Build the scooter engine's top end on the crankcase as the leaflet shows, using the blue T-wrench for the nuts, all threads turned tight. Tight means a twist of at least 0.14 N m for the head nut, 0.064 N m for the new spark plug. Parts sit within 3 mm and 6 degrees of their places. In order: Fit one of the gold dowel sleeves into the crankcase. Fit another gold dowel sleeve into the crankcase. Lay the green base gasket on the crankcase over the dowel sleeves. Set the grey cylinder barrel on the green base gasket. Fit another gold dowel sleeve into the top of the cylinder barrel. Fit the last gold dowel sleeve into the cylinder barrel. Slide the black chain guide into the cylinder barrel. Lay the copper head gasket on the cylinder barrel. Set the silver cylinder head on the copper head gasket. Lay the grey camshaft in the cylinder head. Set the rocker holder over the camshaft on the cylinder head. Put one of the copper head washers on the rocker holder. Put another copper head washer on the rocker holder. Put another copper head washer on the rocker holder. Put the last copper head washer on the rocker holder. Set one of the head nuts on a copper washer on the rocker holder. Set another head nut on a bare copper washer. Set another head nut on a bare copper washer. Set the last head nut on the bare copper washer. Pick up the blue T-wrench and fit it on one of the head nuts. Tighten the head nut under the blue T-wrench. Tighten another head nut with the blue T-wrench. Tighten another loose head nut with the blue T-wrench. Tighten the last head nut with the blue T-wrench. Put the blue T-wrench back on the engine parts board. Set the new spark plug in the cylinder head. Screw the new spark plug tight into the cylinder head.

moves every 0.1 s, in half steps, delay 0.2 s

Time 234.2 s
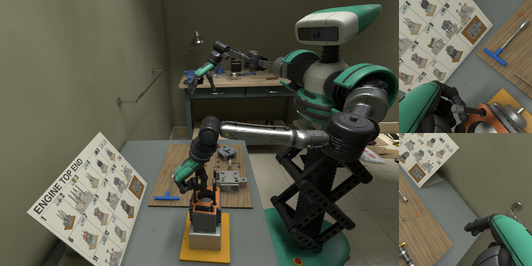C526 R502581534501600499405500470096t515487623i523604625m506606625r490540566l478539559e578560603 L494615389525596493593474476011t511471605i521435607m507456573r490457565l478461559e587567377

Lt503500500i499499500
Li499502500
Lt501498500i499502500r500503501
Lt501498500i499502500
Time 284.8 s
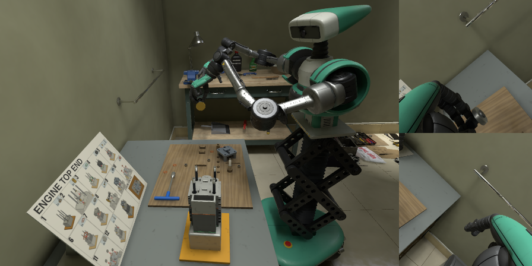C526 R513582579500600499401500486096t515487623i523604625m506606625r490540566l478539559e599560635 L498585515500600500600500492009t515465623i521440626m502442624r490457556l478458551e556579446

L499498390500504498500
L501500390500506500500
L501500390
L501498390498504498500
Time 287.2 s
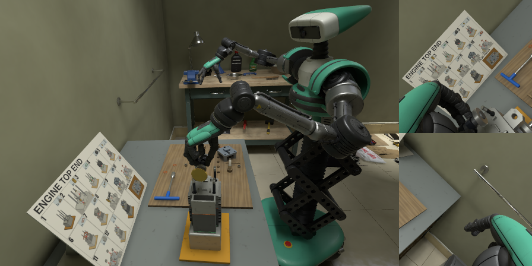C526 R513581579500600500401500486096t515487623i523604625m506606625r490540566l478539559e599560635 L499588389501600498597499475009t514465623i521440626m504441625r490457556l478458551e596575392

hold
hold
L500510502498498502500
L502524502498494502500
L505536503496490501500
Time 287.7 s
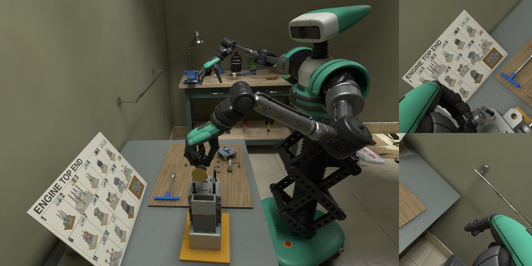C526 R513581579500600499401500486096t515487623i523604625m506606625r490540566l478539559e599560635 L499589389500600498597499476009t514465623i521440626m504441625r490457556l478458551e597575392

L503542504496488501500
L502538502496488501500e527498491
L502530502496490501500e521494492
L502514502
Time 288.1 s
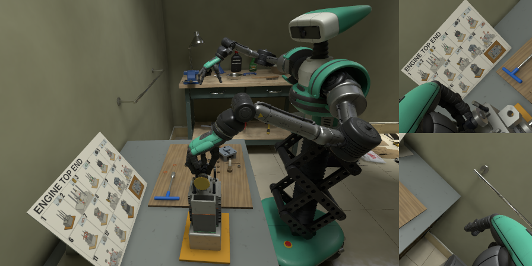C526 R513581579500600499401500486096t515487623i523604625m506606625r490540566l478539559e599560635 L500598389500600495599499484009t514465623i521440626m504441625r490457556l478458551e603576390

L502504502i498523489
L500502500
L500506500t503465482
L500508500
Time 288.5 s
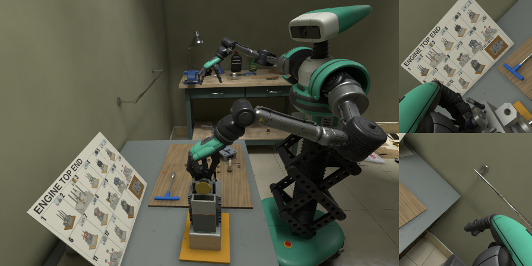C526 R513581579500600499401500486096t515487623i523604625m506606625r490540566l478539559e599560635 L500601389500600494599499486009t514465623i524441625m504440625r490457556l478458551e604576390

L502508500t508466482i496519492m501518491
L502508500
L502508500
L500508502t507467482i503524489m505515492
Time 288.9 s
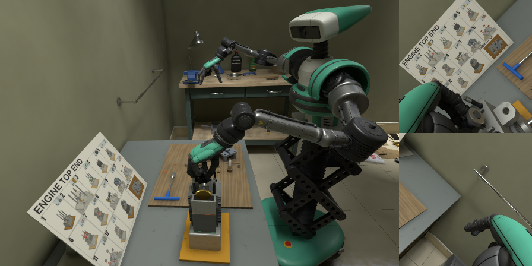C526 R513581579500600500401500486096t515487623i523604625m506606625r490540566l478539559e599560635 L500603389500600494599499486003t512461622i516442625m500444624r490456555l478458551e605576389

L502510502t505467482i503526488m505514492
L502510502
Lt502473487i497518492m500512494
Lt500489496i498505498m494506498
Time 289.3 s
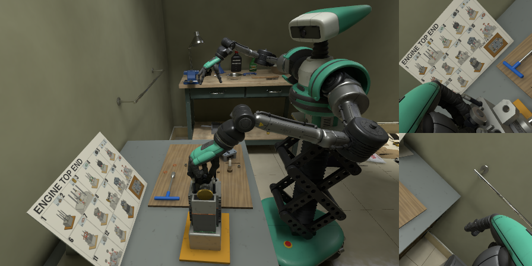C526 R513581579500600500401500486096t515487623i523604625m506606625r490540566l478539559e599560635 L500604389499600493599500486005t514463623i524443626m510442624r490456555l478458551e605576389

Lt501499499i498498500m494502499
Lt502500500i499497501m497501500
Lt501501500i499498500m498499500
Lt500501499i499498499m499498500
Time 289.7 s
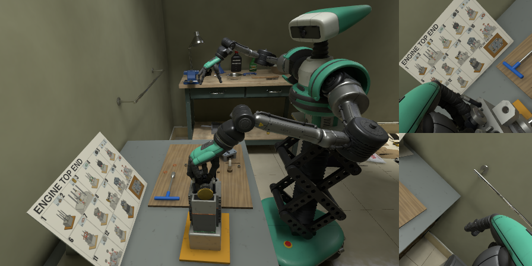C526 R513582579500600499401500486096t515487623i523604625m506606625r490540566l478539559e599560635 L500604389499600494599500486009t514464623i522439627m503442624r490456556l478458551e605576389

Lt500505500i500495499m500495500r500501501l501501501
Lt500508501i501494499m502492501r500501505l501501504
Li502496500m502494501r500501505l501502506
Lt501505501m503497501r500501504l501502505
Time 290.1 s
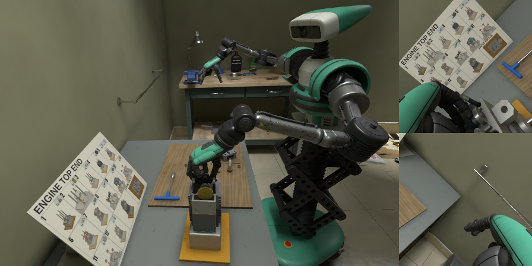C526 R513581579500600499401500486096t515487623i523604625m506606625r490540566l478539559e599560635 L500604389500600494599499486019t514469623i522434626m502436624r490457557l478459552e605576389

Li501500500r500501504l501501504
Lm502499501r500501504l501500503
Li501501500m501500500r500501505
Lm501500500r499500506
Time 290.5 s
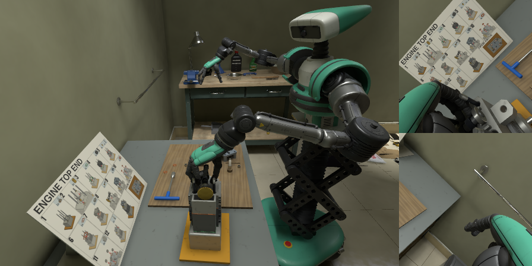C526 R513581579500600499401500486096t515487623i523604625m506606625r490540566l478539559e599560635 L500604389499600494599500486026t515474624i523432626m506433626r491461562l479461559e605576389

Lr499500506
Lr499498506
Lr500497505
Li500502500r500497505
Li500502499r500496505
hold
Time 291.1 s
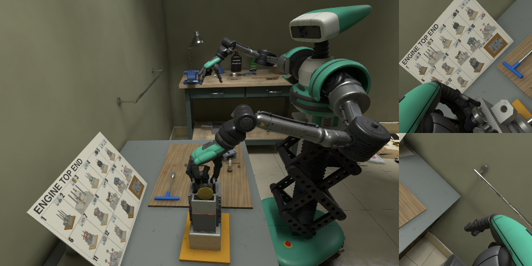C526 R513581579500600499401500486096t515487623i523604625m506606625r490540566l478539559e599560635 L500604389499600493599500486026t515474624i524432626m506433625r490462567l479461559e606576389

Lt500501501i501502500m500501500r500497501
Lt500496501i500503501m500505500r500500497
Lt500496500i500504500m500505500r500501496
Lt500494500i500506500m500505500
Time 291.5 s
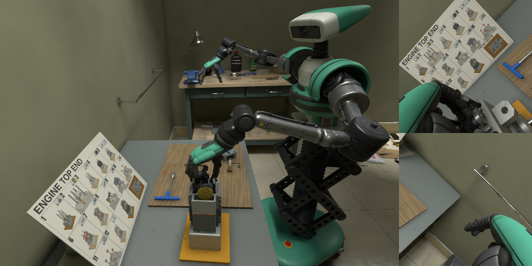C526 R513581579500600499401500486096t515487623i523604625m506606625r490540566l478539559e599560635 L500604390499600493599500486024t515473625i524435626m506435626r490459569l479461559e605576389

Lt500494500i500506500m500505500
Li500500499m500505500
Lt500494500m500506500
Lt500493500i500499500m500506500
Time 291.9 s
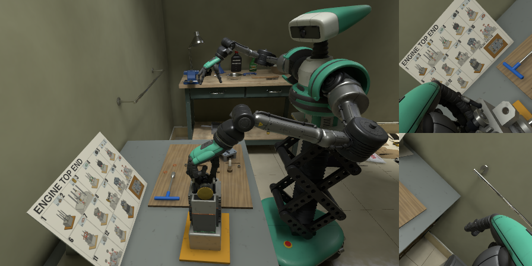C526 R513581579500600499401500486096t515487623i523604625m506606625r490540566l478539559e599560635 L500604389499600494599500486013t515468625i524439626m506441626r490460566l479461559e605576389

Lt500493499i500499500m500507499
Lt500492499i500499500m500507499
Lt500496499i500501500m500503499
Lt501494498i500503500m499504498r500500499
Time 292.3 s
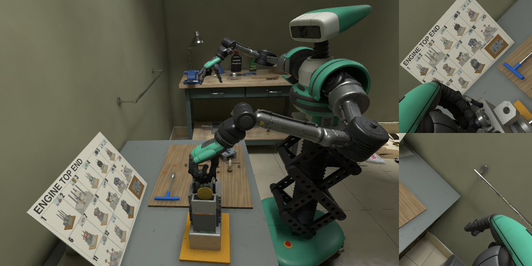C526 R513581579500600499401500486096t515487623i523604625m506606625r490540566l478539559e599560635 L500602389499600494599500486008t515463625i524438625m507443627r490460566l479461559e605576389

Lt502490497i499506499m499507497r500500497l500500497
Lt502488496i499506498m499508496l501500497
Lr500500497
Lt502496499i500499500m500506498r500500497l501499498
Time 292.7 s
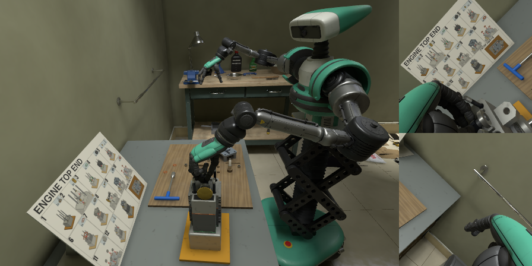C526 R514581579500600499401500486096t515487623i523604625m506606625r490540566l478539559e599560635 L500602389499600494599501486000t514458624i523442625m506444626r490460564l478461558e605576389

Lm500505498r500500497l500500498
Lt502497499r500499498l500500498
Ll500499499
Lr500499499
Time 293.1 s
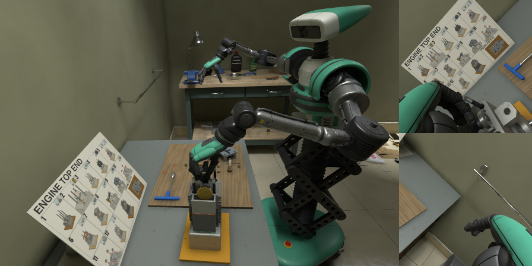C526 R513581579500600499401500486096t515487623i523604625m506606625r490540566l478539559e599560635 L500601389498600493599501486000t514457623i523442624m506447625r490460561l479460555e605576389

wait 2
L498522498
L498516498
L498510500
L500504500
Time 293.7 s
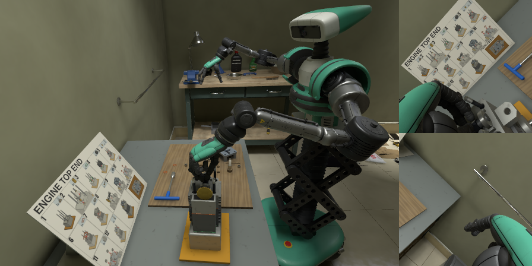C526 R513581579500600499401500486096t515487623i523604625m506606625r490540566l478539559e599560635 L500601389499600493599500486000t514457623i523442624m506446624r490459560l479459554e605576389

L500492500
L500478500
L500468500i500501500
L500466500t500496499m500503499l500500499
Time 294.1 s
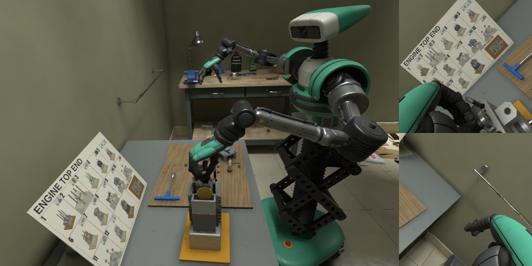C526 R513581579500600500401500486096t515487623i523604625m506606625r490540566l478539559e599560635 L500600389500600494599499486000t515456623i523442624m506447625r490459560l479459554e604576390

L500474500t499503502i501499501m500501501r500501507l500502506
Lt499501502i501501501m500502501
L500498500i501502501
Li500504500r500500501
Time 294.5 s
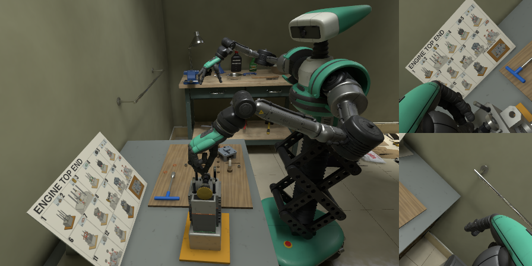C526 R513581579500600499401500486096t515487623i523604625m506606625r490540566l478539559e599560635 L500594389500600494599499486000t515458624i523441625m506447626r490460564l479461557e602575390

Li500505500
Li500505500
Lt500498499i500501500m500502499
Lt500495498i499501499m500504498r500500499l500499499
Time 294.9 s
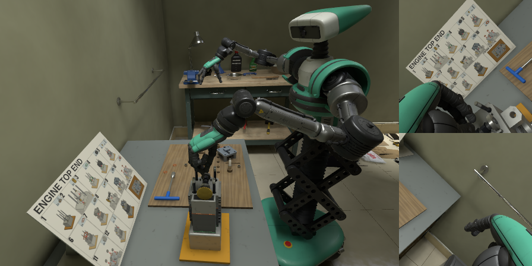C526 R513581579500600499401500486096t515487623i523604625m506606625r490540566l478539559e599560635 L500594389500600494599499486000t515458625i524445625m506448626r490460566l479461560e602575390

Lr500500497l500499498
L500498500t500495498l500500497
L500490500r500500497l500500497
L500478500
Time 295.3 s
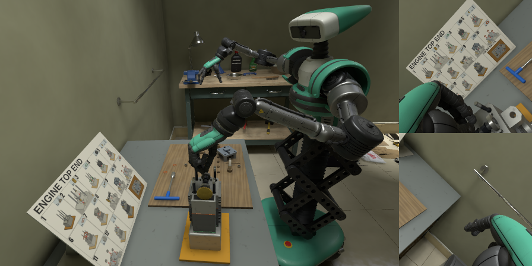C526 R513581579500600499401500486096t515487623i523604625m506606625r490540566l478539559e599560635 L500594389500600494599499486000t515457624i523447625m507449626r490460564l479460558e602575390

L500470500r500499498l500499498
L502470500500498500500
L502480500
hold
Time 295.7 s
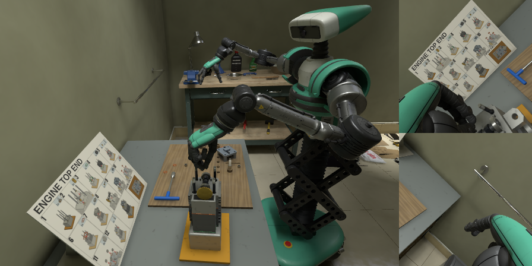C526 R513581579500600499401500486096t515487623i523604625m506606625r490540566l478539559e599560635 L500589389500600494599499486000t515457624i523447625m507449626r490459561l478460555e600574391

hold
hold
Lt500499500i500496501m499501499
Lt499515503i502483503m500495501r500504507l501500501
Lt499531503i500463503m502469504r499497536l503505519
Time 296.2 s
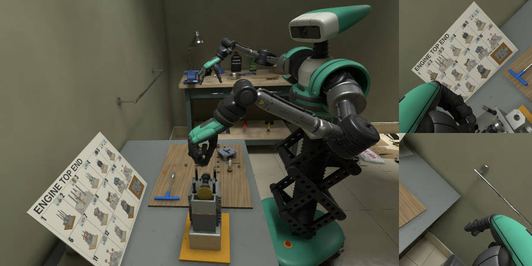C526 R513581579500600499401500486096t515487623i523604625m506606625r490540566l478539559e599560635 L500588389500600494599499487000t515457624i523446625m507448626r490459561l478460555e600574391

Lt500543501i499464501m499457503r496466557l500489545
Lt501539496i498470496m497460498r495440549l494453549
Lt501526496i497484496r498440521l489435525
Lt500513497i498489497m498489497r502465501l495453502
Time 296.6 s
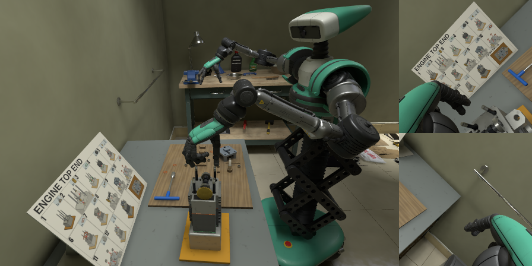C526 R513581579500600499401500486096t515487623i523604625m506606625r490540566l478539559e599560635 L500588389500600494599499487078t515499626i523405627m506407629r486429620l478447603e600574391

Lm499493498r501486498l498479493
Ll501492496
L500500502
L503506516500504500500
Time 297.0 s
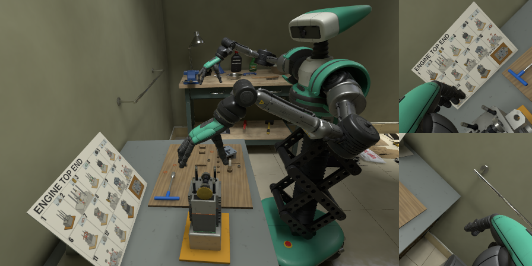C526 R513581579500600499401500486096t515487623i523604625m506606625r490540566l478539559e599560635 L500588389500600494599499487096t515512623i521395624m504395625r487394622l472400605e600574391

L508512533500508500500
L517522558500514500500
L523530579502520498500t500499500i500501500m500501500r500501500
L528536592502524498500
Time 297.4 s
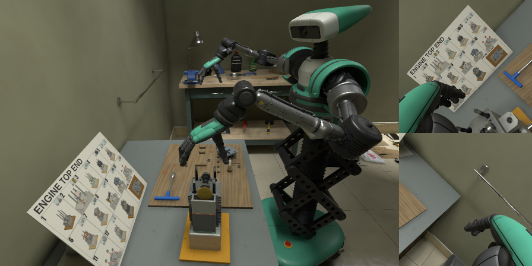C526 R513581579500600499401500486096t515487623i523604625m506606625r490540566l478539559e599560635 L502591396499600494598500481096t515512623i521394624m504394625r487393622l472396602e603574390

L528538596502524500500m500502500r500502500l500501501
L529540598502524500500m500501500r500501500
L527538597504524497500t500498501i500501501m500502500r500502500l500502501
L527538597504524497500t500500501i500500501m500500501r500500499l499500500
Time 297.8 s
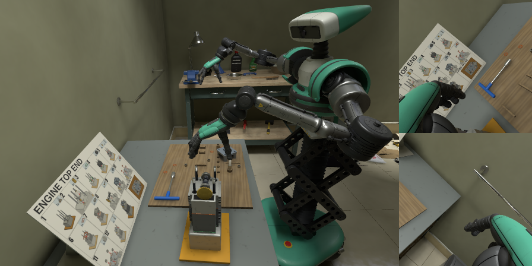C526 R513581579500600499401500486096t515487623i523604625m506606625r490540566l478539559e599560635 L508599417499600494593499464096t515511623i521396624m504395625r487395622l472397603e607575388

L527538599504524499500t500499501i500502501m500501501r500501500l500501500
L529538598502526500500t499500500i500501500m501500500r500499500l500499500
L528538596502526500500t500499500m500501499
L527538597502524498500l500501501
